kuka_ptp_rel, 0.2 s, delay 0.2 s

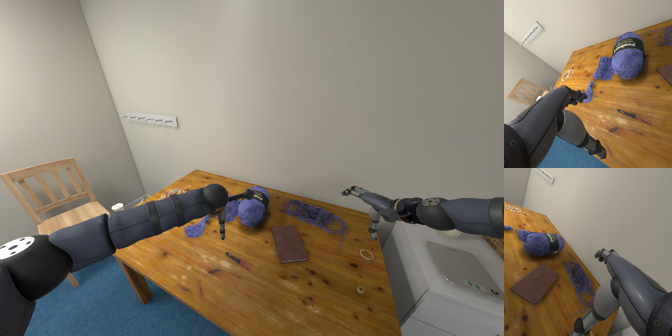R joints 25 121 -55 117 -8 -4 124, 439 -522 356, 34 5 -94, 93 -15 33, 96, tips 15 -36 106, 21 130 107, 4 130 109, -13 131 104, -31 125 83. L joints 88 5 -92 80 52 -79 79, 607 -72 309, 0 0 -100, -100 0 0, 96, tips 15 12 123, 21 -106 124, 4 -106 125, -13 -107 122, -28 -104 102. Torso joints 777. Head -20 27. Camera 136 -31 769, 84 -30 -45, -33 -94 0

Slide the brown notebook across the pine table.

R: PTP_REL {A1 1.29, A2 -6.39, A3 1.53, A4 -5.94, A5 12.39, A6 -2.49, A7 -11.77}
L: PTP_REL {A1 0.07, A2 -0.06, A3 0.04, A4 -0.04, A5 0.07, A6 -0.07, A7 -0.04}
SET_torso({t1 -0.8})
